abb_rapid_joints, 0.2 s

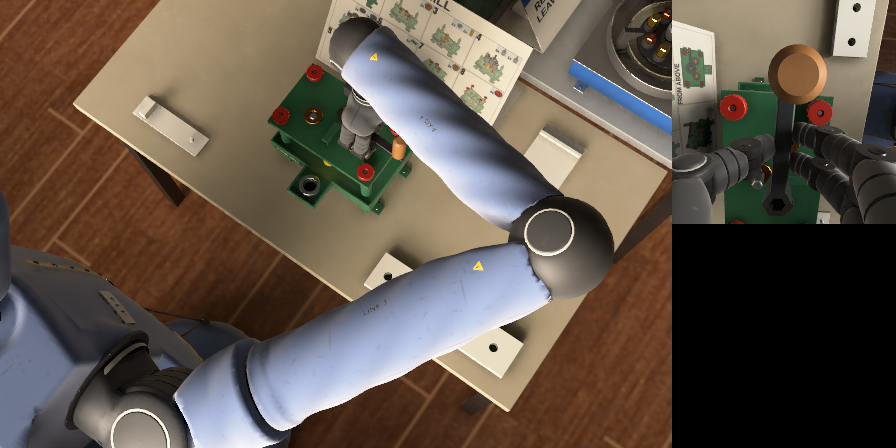R joints 115 34 -117 118 -69 13 -9, 668 -146 1037, -2 1 -100, -100 0 2, 10, tips 0 -18 176, 15 15 177, -15 14 178. Torso joints 738. Base. Camera 196 -504 2509, 19 20 -96, 59 -81 -5
MoveAbsJ [115.2,34.2,-117.4,117.8,-69.1,13.2,-9.3], vmax, fine, tool0;
g_MoveTo 10.0;
Set_thumb [0.0,-18.3,176.0];
Set_index [15.2,14.6,177.4];
Set_middle [-15.2,13.7,177.8];
Set_torso [738.1];
Set_base [0.0,0.0,0.0];

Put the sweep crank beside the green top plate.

MoveAbsJ [114.7,34.5,-117.7,117.9,-69.0,12.0,-9.5], vmax, fine, tool0;
g_MoveTo 0.0;
Set_thumb [0.0,2.9,166.3];
Set_index [15.2,-1.0,170.8];
Set_middle [-15.2,-4.2,169.9];
Set_base [0.1,-0.1,0.0];
